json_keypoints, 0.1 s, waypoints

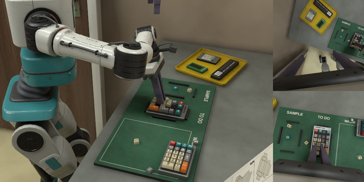R 447 -180 858, 23 -11 -97, -45 -89 0, 14. L 480 180 1100, 0 0 -100, 0 -100 0, 128. Base. Camera 182 -1251 1580, 13 84 -53, 99 -15 1
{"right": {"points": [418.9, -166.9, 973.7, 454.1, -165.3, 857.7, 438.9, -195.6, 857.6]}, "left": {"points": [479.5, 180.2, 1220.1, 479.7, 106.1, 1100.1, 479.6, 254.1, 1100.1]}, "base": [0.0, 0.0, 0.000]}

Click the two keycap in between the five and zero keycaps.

{"right": {"points": [418.9, -167.1, 961.7, 452.6, -167.9, 845.7, 440.5, -193.0, 845.7]}, "left": {"points": [479.7, 180.8, 1219.2, 479.9, 106.7, 1099.2, 479.8, 254.7, 1099.2]}, "base": [-0.7, 0.0, 0.000]}
